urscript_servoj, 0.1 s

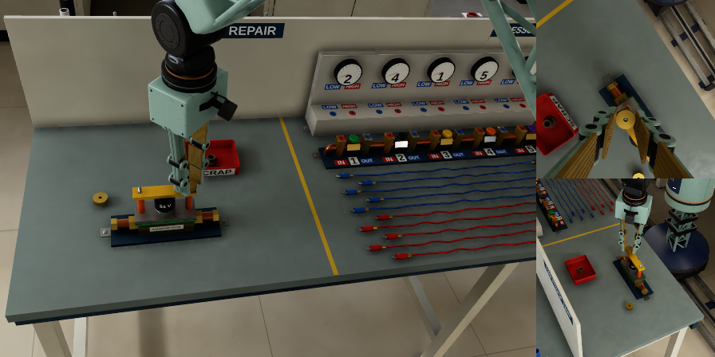R joints -36 44 94 0 43 170, 701 488 150, 0 0 -100, -73 69 0, 31. Torso joints 157. Camera 5 567 876, 66 -23 -71, -21 -97 12
servoj([-0.6295, 0.7599, 1.6410, -0.0037, 0.7429, 2.9586])
rq_move(211)
set_torso([0.157])

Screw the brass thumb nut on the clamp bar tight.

servoj([-0.6297, 0.7595, 1.6420, -0.0048, 0.7413, 2.6054])
rq_move(196)
